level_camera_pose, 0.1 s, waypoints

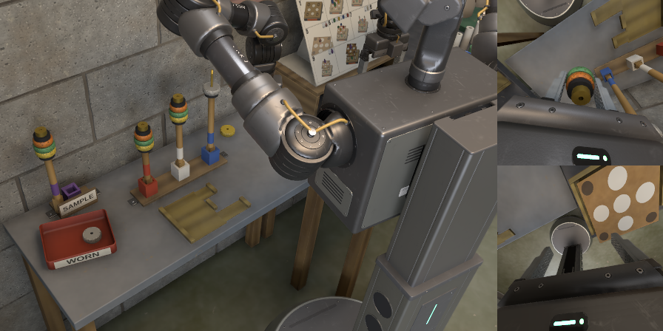R 400 805 1267, 0 100 0, 87 0 49, 110. L 78 909 1191, 0 100 0, -100 0 -1, 49. Base. Camera 1850, 4 68 74, 100 -6 0
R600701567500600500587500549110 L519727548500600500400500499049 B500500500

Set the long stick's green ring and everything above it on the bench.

L522742547500600500400500504040 B501500500
